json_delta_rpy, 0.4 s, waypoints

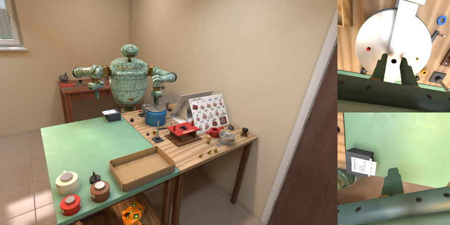R 539 -340 267, -1 0 -100, 65 -76 -1, 0. L 557 146 186, 0 1 -100, 97 23 0, 28. Base. Camera 2074 -362 782, -85 36 -39, 36 93 6

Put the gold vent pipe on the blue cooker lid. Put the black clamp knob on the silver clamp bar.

{"left": {"position": {"x": 0.0, "y": 0.3, "z": 1.6}, "rotation": {"roll": 0.0, "pitch": -0.1, "yaw": -0.1}, "grip": 0.41}}
